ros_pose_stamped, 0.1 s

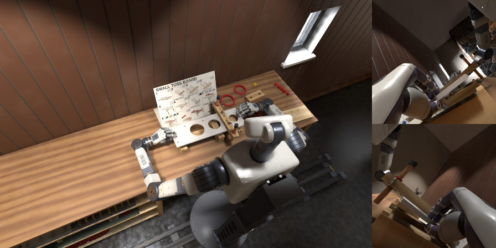R 454 -265 94, 4 86 -51, 2 51 86, 8, tips 16 34 124, 20 57 125, 4 57 125, -12 54 121, -28 54 109. L 470 195 94, -3 -90 -44, 2 44 -90, 7, tips 15 -34 124, 20 -56 126, 4 -56 124, -13 -52 121, -28 -53 110. Base. Camera -197 494 1362, 48 -27 -84, -40 -91 6
right_pose: {position: {x: 0.4539, y: -0.2648, z: 0.0944}, orientation: {x: 0.017, y: 0.869, z: 0.494, w: 0.011}}
right_gripper: {position: 0.0082}
right_thumb: {thumb_x: 0.0157, thumb_y: 0.0340, thumb_z: 0.1244}
right_index: {index_x: 0.0201, index_y: 0.0570, index_z: 0.1249}
right_middle: {middle_x: 0.0038, middle_y: 0.0575, middle_z: 0.1253}
right_ring: {ring_x: -0.0122, ring_y: 0.0537, ring_z: 0.1206}
right_little: {little_x: -0.0278, little_y: 0.0545, little_z: 0.1093}
left_pose: {position: {x: 0.4704, y: 0.1951, z: 0.0940}, orientation: {x: -0.015, y: -0.849, z: 0.528, w: 0.009}}
left_gripper: {position: 0.0068}
left_thumb: {thumb_x: 0.0154, thumb_y: -0.0342, thumb_z: 0.1240}
left_index: {index_x: 0.0200, index_y: -0.0560, index_z: 0.1256}
left_middle: {middle_x: 0.0037, middle_y: -0.0560, middle_z: 0.1243}
left_ring: {ring_x: -0.0126, ring_y: -0.0522, ring_z: 0.1207}
left_little: {little_x: -0.0277, little_y: -0.0531, little_z: 0.1095}
base: {forward: 0.0000, left: 0.0000, turn_left: 0.000}

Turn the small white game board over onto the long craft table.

right_pose: {position: {x: 0.4414, y: -0.2642, z: 0.1455}, orientation: {x: 0.016, y: 0.871, z: 0.492, w: 0.012}}
right_gripper: {position: 0.0000}
right_thumb: {thumb_x: 0.0184, thumb_y: 0.0605, thumb_z: 0.1137}
right_index: {index_x: 0.0202, index_y: 0.0452, index_z: 0.1199}
right_middle: {middle_x: 0.0045, middle_y: 0.0495, middle_z: 0.1216}
right_ring: {ring_x: -0.0122, ring_y: 0.0532, ring_z: 0.1204}
right_little: {little_x: -0.0277, little_y: 0.0544, little_z: 0.1094}
left_pose: {position: {x: 0.4576, y: 0.1937, z: 0.1450}, orientation: {x: -0.016, y: -0.851, z: 0.526, w: 0.007}}
left_gripper: {position: 0.0000}
left_thumb: {thumb_x: 0.0181, thumb_y: -0.0590, thumb_z: 0.1135}
left_index: {index_x: 0.0201, index_y: -0.0423, index_z: 0.1204}
left_middle: {middle_x: 0.0043, middle_y: -0.0520, middle_z: 0.1221}
left_ring: {ring_x: -0.0121, ring_y: -0.0496, ring_z: 0.1197}
left_little: {little_x: -0.0275, little_y: -0.0538, little_z: 0.1095}
